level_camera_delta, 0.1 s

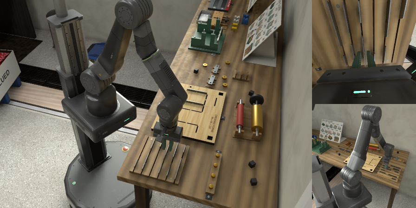R 49 1011 828, 0 100 0, -95 0 31, 17. Base. Camera 1039, 0 68 73, 100 0 0

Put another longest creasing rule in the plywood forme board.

R500508499 B500500500
